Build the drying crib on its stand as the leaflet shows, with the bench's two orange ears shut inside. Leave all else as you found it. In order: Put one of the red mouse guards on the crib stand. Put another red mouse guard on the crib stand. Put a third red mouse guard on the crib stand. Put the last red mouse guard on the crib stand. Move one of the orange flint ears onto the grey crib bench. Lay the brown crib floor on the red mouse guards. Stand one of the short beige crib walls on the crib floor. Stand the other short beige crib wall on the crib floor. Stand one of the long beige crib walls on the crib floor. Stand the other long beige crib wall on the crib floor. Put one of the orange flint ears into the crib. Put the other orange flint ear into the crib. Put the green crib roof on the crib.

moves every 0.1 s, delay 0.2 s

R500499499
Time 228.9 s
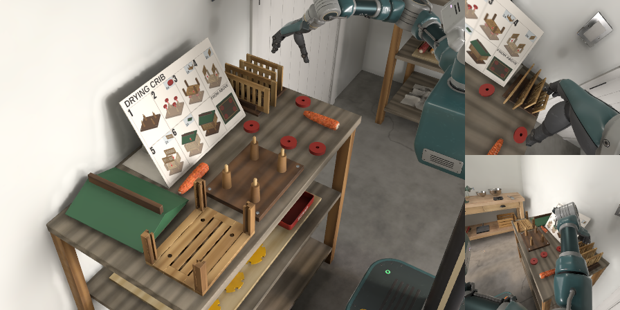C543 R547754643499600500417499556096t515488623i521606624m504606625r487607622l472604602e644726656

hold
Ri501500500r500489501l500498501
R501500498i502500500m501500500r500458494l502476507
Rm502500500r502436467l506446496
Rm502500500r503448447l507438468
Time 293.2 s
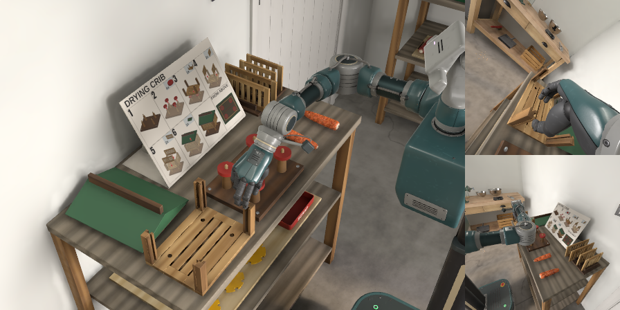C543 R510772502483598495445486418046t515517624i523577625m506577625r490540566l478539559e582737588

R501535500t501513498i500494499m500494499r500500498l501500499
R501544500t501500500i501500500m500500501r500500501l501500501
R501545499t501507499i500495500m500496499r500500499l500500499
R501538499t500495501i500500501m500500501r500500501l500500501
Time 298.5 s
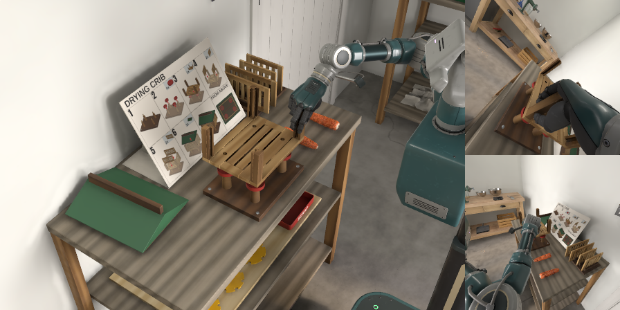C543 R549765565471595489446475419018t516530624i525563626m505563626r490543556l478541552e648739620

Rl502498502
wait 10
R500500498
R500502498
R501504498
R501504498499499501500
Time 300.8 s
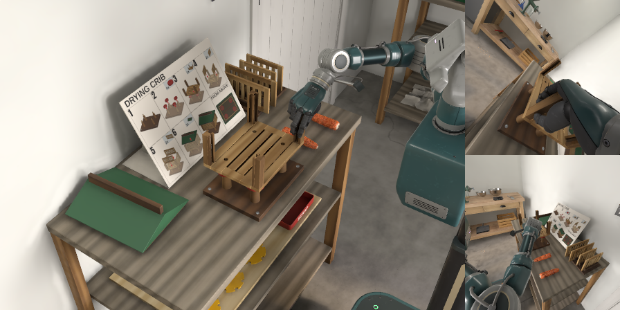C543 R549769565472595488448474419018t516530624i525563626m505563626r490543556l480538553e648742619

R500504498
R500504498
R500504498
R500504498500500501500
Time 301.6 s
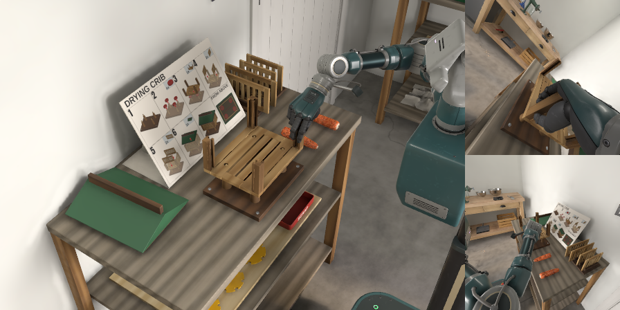C543 R549774564473595488447475419018t516530624i525563626m505563626r490543556l480538553e648743619

R500499499500500499500t501525491i497485495m500485493l500500501
R499499500t500509498i499495499m500495498
R499498500t500499500i500501500m500501500r500500499l501500500
R499498500t500499500i500501500r500499500l501500500
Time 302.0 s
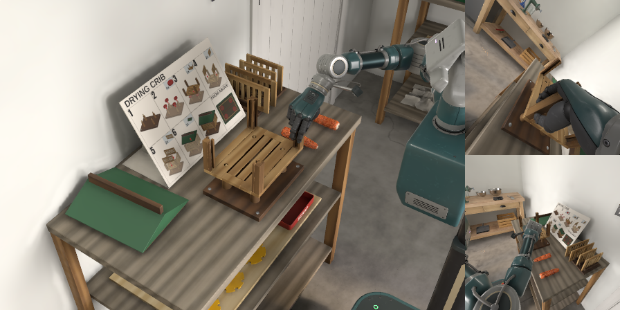C543 R549773565475596488447476419019t516529624i524563626m506563627r490543556l479538554e647743619

R499498500t500498500i500502500m500501500r500499500
R499497499t500498500m500502500r500501500
R499492499t500495500i500506499m500507499r500500501l500500501
R500485499t499489500i500512499m500511499r500497503l500500502
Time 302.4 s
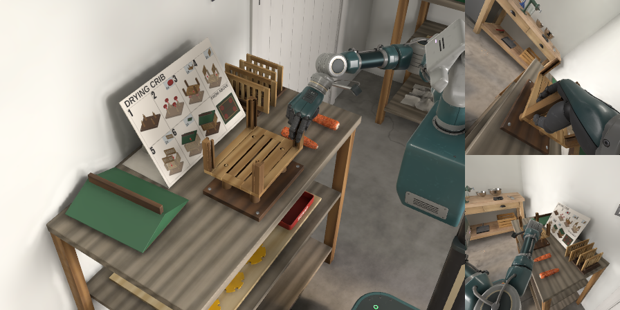C543 R548773565474596488447475419024t516526624i524566626m506566627r490543556l479538554e647743619

R500470499i499514498m500510499r500497504l500501504e498486502
R500457498t499495500i499507499m501505499r500497505e495482502
R500453498i499501500r500500506l500500502e494481502
R500459498i500498501r500501504l500500502e493485501
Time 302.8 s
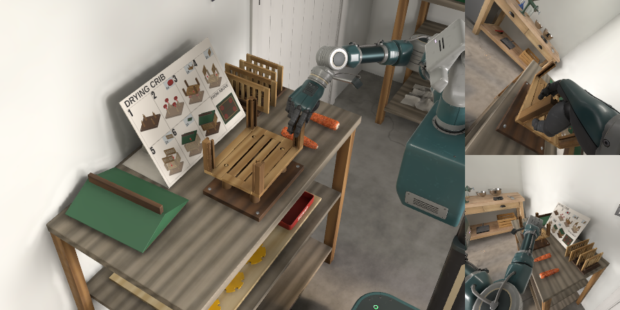C543 R548760565473596488447475419046t515517624i524579625m506576625r490539562l479539557e645738620

R500471499r500501503e497488501
R500481499i500499500r500500502e497492500
R501491498e499498500
hold
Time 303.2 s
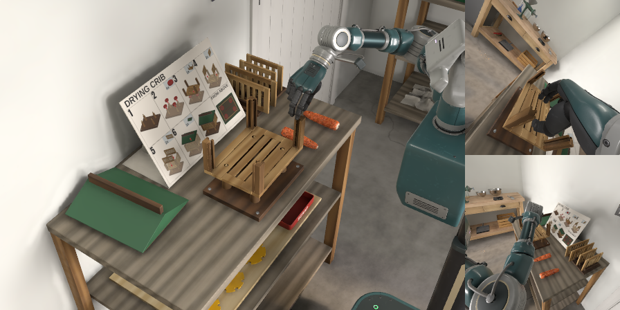C543 R548749565474596488447475419044t515517624i524577625m507576625r490540565l479539559e643733620

hold
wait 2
B506494499
B516484499
B528471499
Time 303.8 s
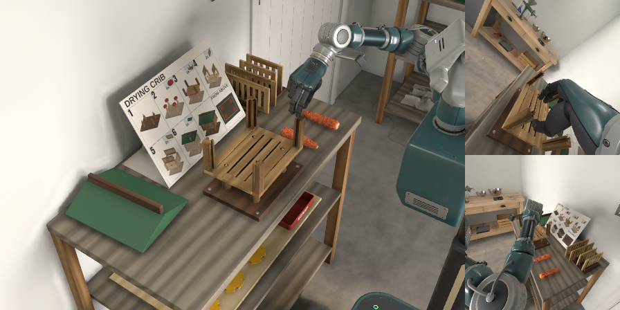C543 R548749565474596488447475419044t515517624i524576625m507576625r490540566l479539559e643733620

B537462499
B542456498
B543455497
B540458498
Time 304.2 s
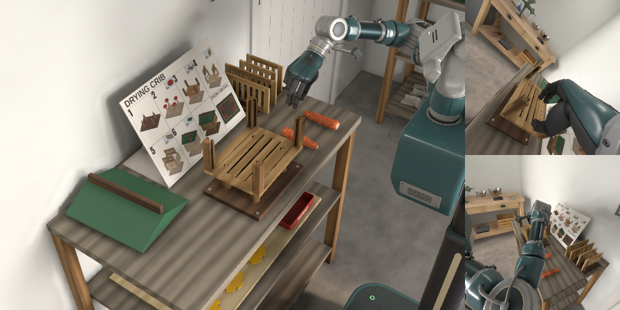C543 R546749581474596488447475419044t515517624i524576625m507576625r490540566l479539559e641733639

B533466498
B524476499
B512488499
hold
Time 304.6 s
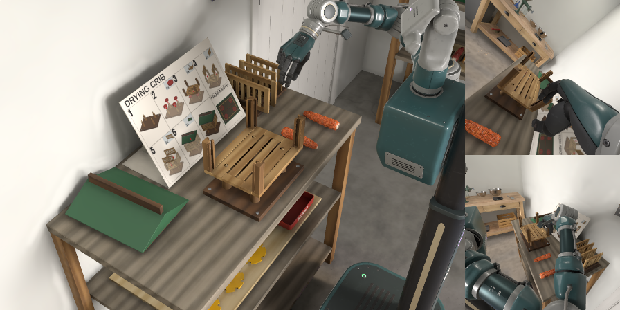C543 R543749605474596488446475419044t515517624i524576625m507576625r490540566l479539559e638733659

hold
hold
hold
hold
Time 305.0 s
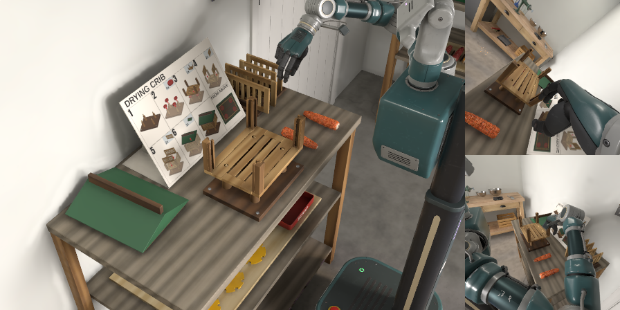C543 R543748605473596488447475419044t515517624i524576625m507576625r490540566l479539559e638733660

hold
hold
hold
R499501506501500500500t500504500i500497500m500496500
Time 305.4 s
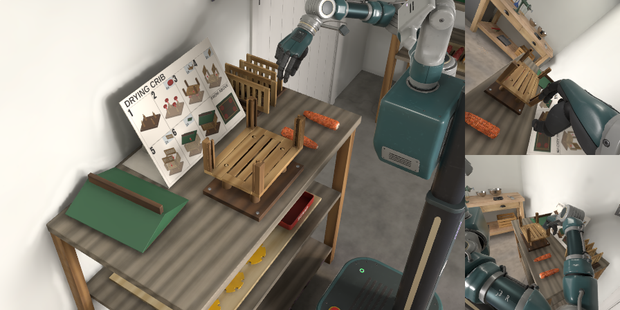C543 R543749606474596488446475419044t515517624i524576625m507576625r490540566l479539559e638733660

R496504516502500499500t500505500i500496500m500495500
R493508532503501499500i500496500m500495500
R490511544505501498500t500504500i500496500m500496500
R488513555506501498500t500503500i500496500
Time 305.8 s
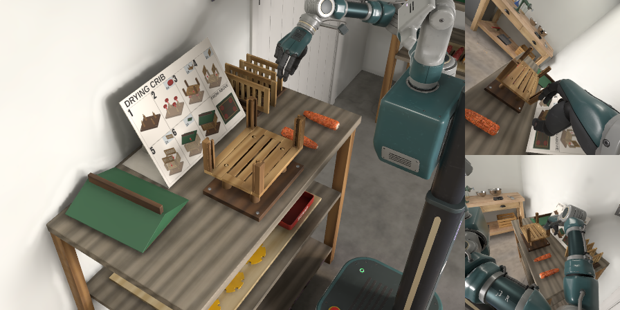C543 R541750613474596490446477419036t515521624i524573625m507572625r490540566l479539559e638734660

R487514560506500498500t501506499m500497499r500500499
R486514562507501498500t500501500i500499500m500499500r500501500e489500499
R486514562507501497500t500505499i500498499m500497499e484496499
R486514562507501497500t501511498i499494499m500494499r500500498l501501498
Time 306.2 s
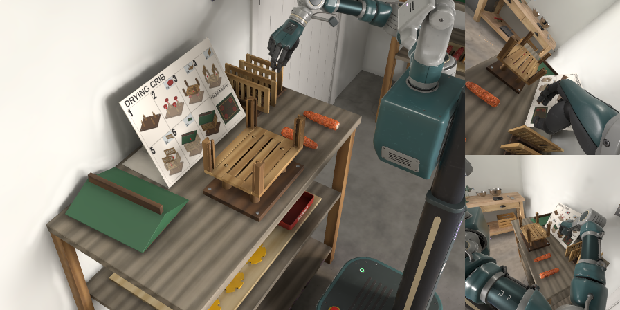C543 R537756637477597497445485418028t515526624i523569625m506568625r490540566l479539559e636735660

R487515562507501498500t500501500i500499500m500499500r500499500l500501500
R487514559507501498500t500496501i500502501m500503501l500500501
R488516555507501498500r500500501
R490519544506501498500
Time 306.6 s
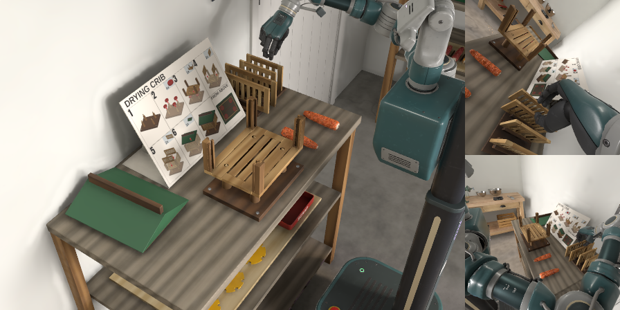C543 R532761660480598505443493418020t516531623i523566625m506565624r490540565l479539558e627734659

R493521532505501499500
R497519516
R499515505502500500500e496503498
R500508499
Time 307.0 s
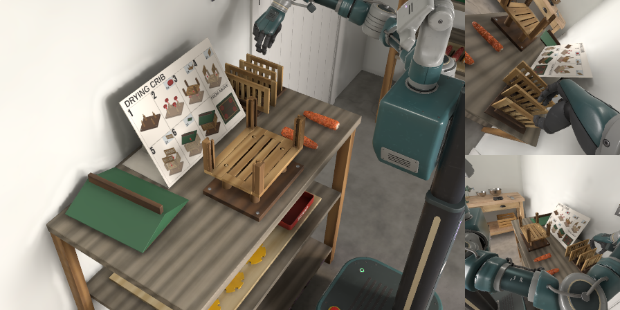C543 R529770677483598511443499418028t515525624i523569625m507569625r490540566l478539560e619735657

hold
hold
hold
hold
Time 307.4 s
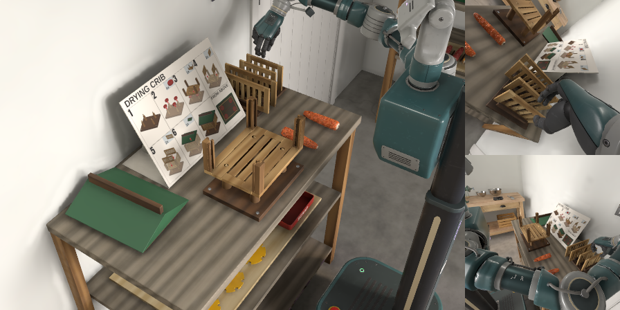C543 R529772678483598512443500418028t515525624i523569625m507569625r490540566l478539560e619735657

hold
hold
hold
R501499498
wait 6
R500506496t500501500
R500513494500499500500t500506499i500497499m500497499r500500499l500500499
R501520494t500502500i500498500m500498500r500500501l501500500
R501521496t500502500i500499500m500499500r500500501
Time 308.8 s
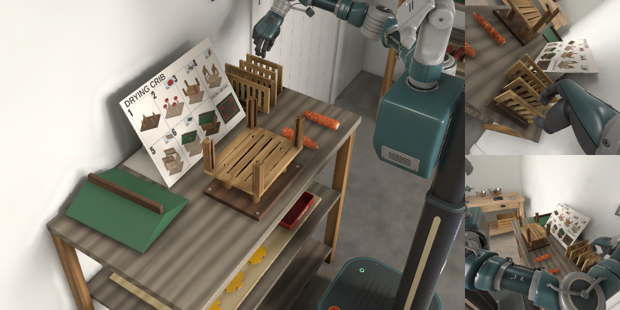C543 R529774677483598512443500418028t515526624i523569625m507569625r490540566l478539560e620737657

R501518497t500505499i500498500m500498500r500500499l500501499
R500511498t500499500i501500500m499500500r499500500l500501500
R500505498t500503500i500498500m500498500r500500499l500500499
Rt500497501i500499500m500500501r500500501l500500501
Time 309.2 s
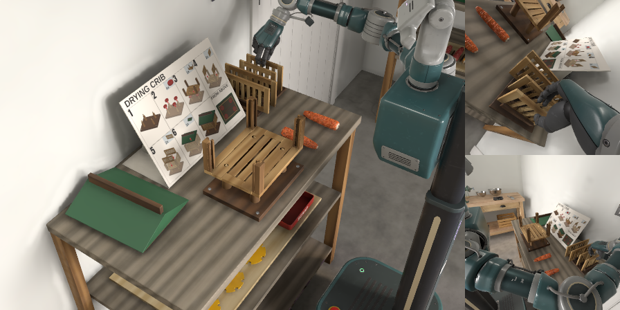C543 R529782676483598512443500418021t515531624i523566625m506566625r490540565l479539559e620740657

Rt500502500m500499500r500501500
Rt500498500r500500501l500500501
hold
Rt500505500i498498500m499497500
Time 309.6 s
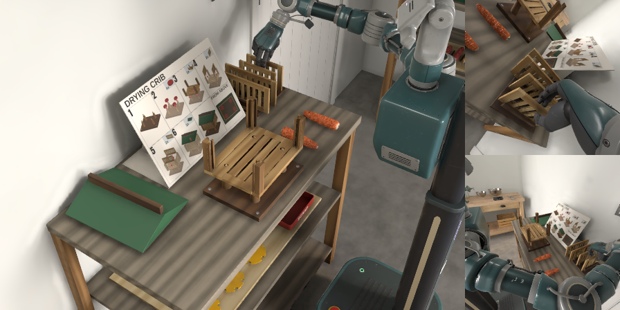C543 R529783676483598512443500418020t515530624i524565625m506566625r490540566l478539559e620741657

Rt500505500i498496499m499495498
Rt500505500i499496499m499495498
Rt500506500i500495499m499495498
Rt501506499i500496499m499495498
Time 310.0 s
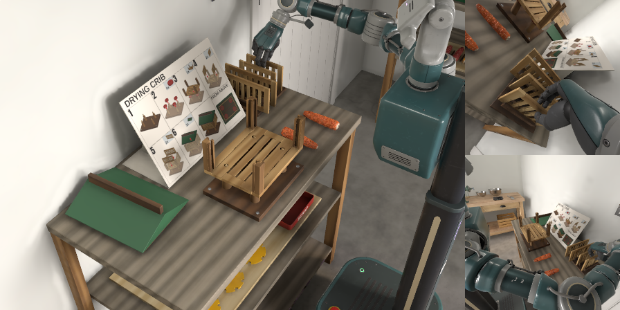C543 R529783676483598512443500418013t515534624i522562624m505561624r490540566l478539560e620741657

Rt501507499i500496499
Rt501508498i499496499m500496498
Rt501508498m500495498
Rt500510497
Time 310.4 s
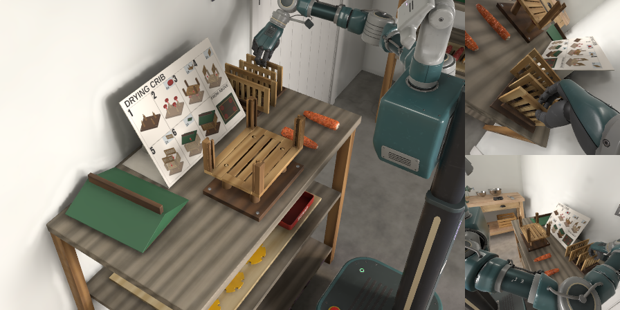C543 R529783676483598512443500418004t516539624i521558624m504558622r490540566l478539560e620741657

Rt500510497i499496499
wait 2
R501489499
R501477498
R500457496e497481501
R499444492e494473501
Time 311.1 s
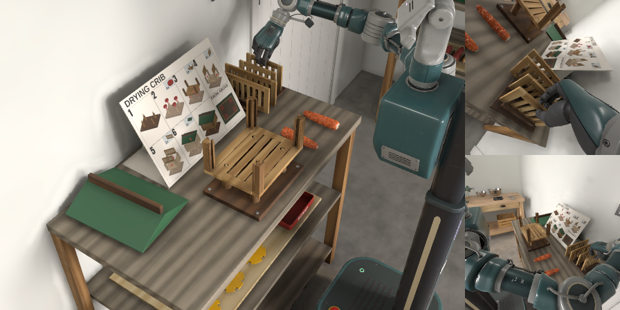C543 R529779676483598512443500418004t515539624i521558624m504558623r490540566l478539560e620739657

R496434484e493469500
R493435474
R490441462501500500500
R488448453
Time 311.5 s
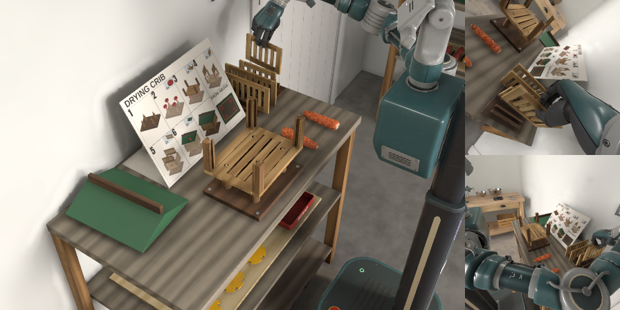C543 R527755671483598512443500418004t516539624i521558624m504557622r490540566l478539560e618728657

R487459443501499500500
R487467438501499500500e490484495
R488476433
R488480431501500500500
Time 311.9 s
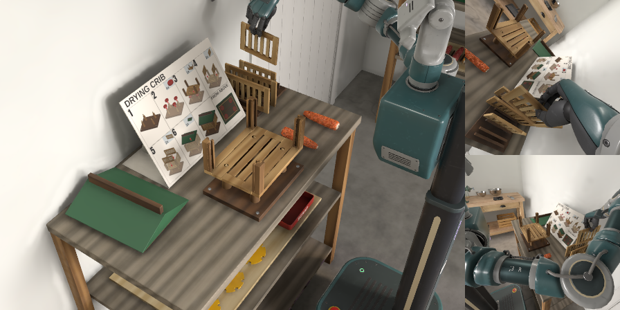C543 R521736647483598514444502417004t516539624i521558624m504557622r490540566l478539560e615721655

R489485429
R488486429e480489489
R489489429500499501500e478487487
R490490429e477486485
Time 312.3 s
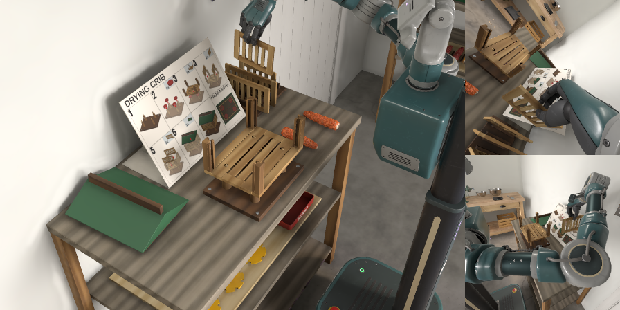C543 R517731623483597515444503417004t516539624i521558624m504557622r490540566l478539560e608716652

R490491429
R490492429501500500500
R490493429
R490494428e469484471
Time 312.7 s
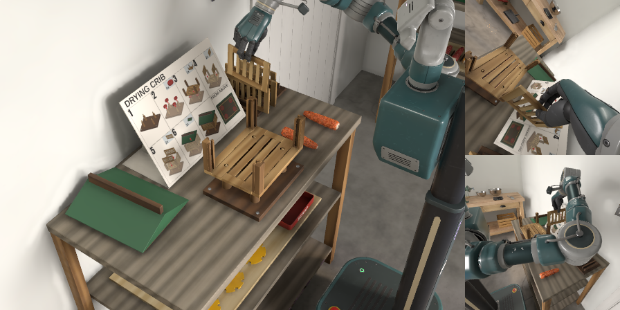C543 R511727592482597516444504417004t516539624i521558624m504557622r490540566l478539560e597710645

R490494428e470483468
R490494428500499501500e469483463
R490494429e470484459
R490494430
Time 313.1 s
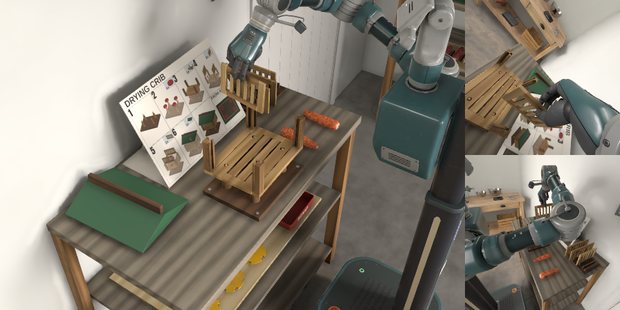C543 R507725567482597516445504417004t516539624i521558624m504557622r490540566l478539560e584703632

R491495432501500500500e475482453
R492497436e484472452
R493502446e494468458
R495507459500500501500e498475466
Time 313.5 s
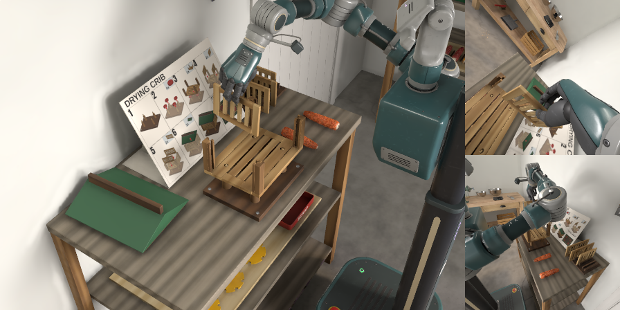C543 R503723540482597517445505417004t516539624i521558624m504557622r490540566l478539560e574695613

R497511476e498489481
R499512490e498499494
R501508498
hold
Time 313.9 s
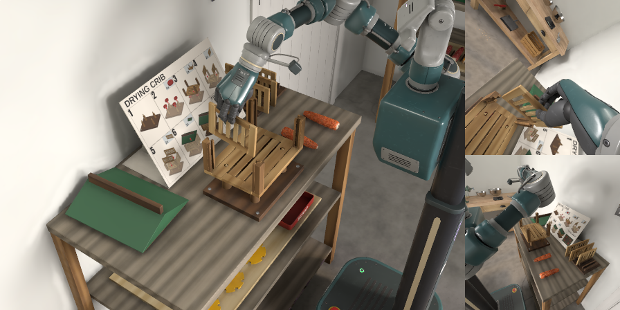C543 R500728528482597517445505417004t516539624i521558624m504557622r490540566l478539560e573688603

R502500500
hold
hold
hold
hold
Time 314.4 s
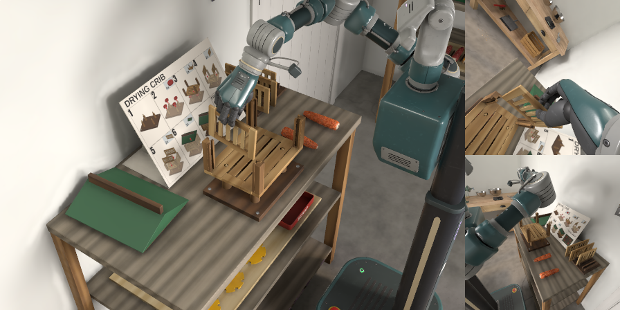C543 R501728529482597517445504417004t516539624i521558624m504557622r490540566l478539560e573688604

R501500500
R501500501
hold
R502500500
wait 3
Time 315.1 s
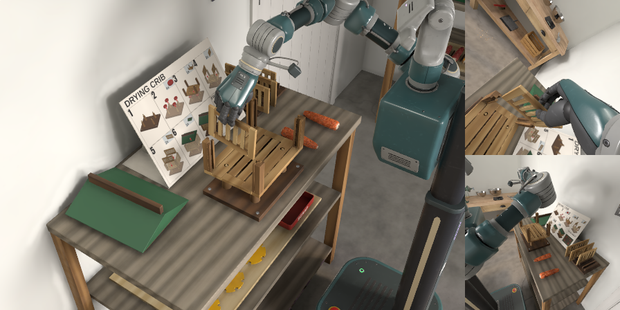C543 R501728529482597517445504417004t516539624i521558624m504557622r490540566l478539560e573688604

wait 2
R501500499500499500500
R502502500499497501500
R503503500499496501500
R503503501499495502500
